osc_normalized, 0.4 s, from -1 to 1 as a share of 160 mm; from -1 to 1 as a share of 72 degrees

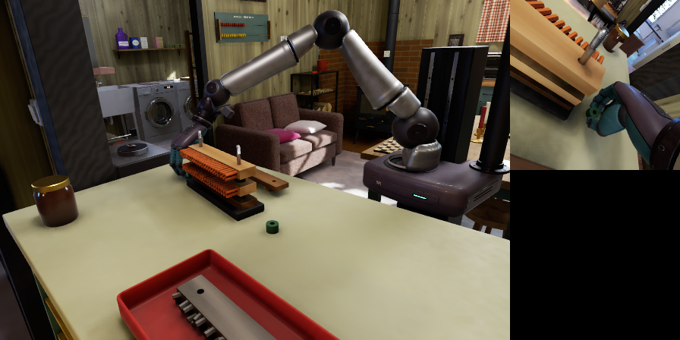R 570 -362 971, 0 0 -100, 100 0 0, 19, tips 16 32 124, 21 66 125, 4 65 125, -12 61 122, -28 63 109. Base. Camera 916 449 1294, -54 -77 -35, -81 59 -4

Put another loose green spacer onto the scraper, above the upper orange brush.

[-0.003, 0.010, 0.301, 0.000, 0.000, 0.000, 0.93, -0.003, 0.013, -0.006, 0.000, 0.000, 0.000, 0.000, 0.000, 0.000, 0.000, -0.006, 0.000, 0.000, 0.000, 0.000, 0.000, 0.000, 0.000]
